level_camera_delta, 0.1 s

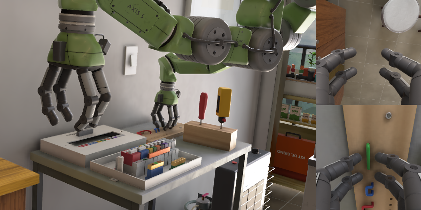R 61 440 1679, 0 100 0, 80 -1 -60, 20, tips 19 -18 146, 18 18 147, -18 18 147, -18 -18 147. L -132 188 718, 0 100 0, 87 0 -50, 39, tips 18 28 146, 18 -27 146, -18 -27 146, -18 28 147. Base. Camera 1313, 2 21 98, 100 -8 0

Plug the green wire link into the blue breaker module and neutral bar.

R500500500500500500499t500502500i500498500m500497500r500502500 L500500500500500500499t500500500i500500500m500500500r500500500 B500500500
